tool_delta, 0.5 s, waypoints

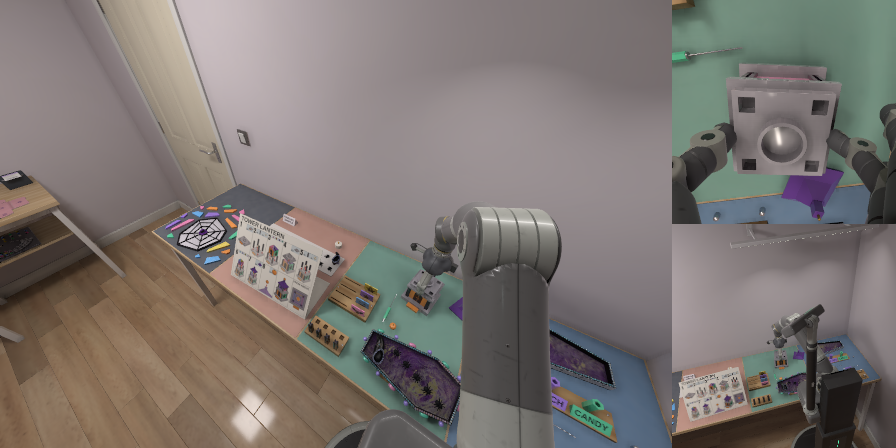R 361 751 509, 2 100 1, 69 -2 72, 86, tips 0 -58 176, 30 98 176, 0 52 178, -30 108 170. Base. Head 33 42. Camera 869, 0 66 75, 100 0 0

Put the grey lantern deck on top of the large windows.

R500500497500500500533t500482500i500520487m500516500r500512491 B500500500
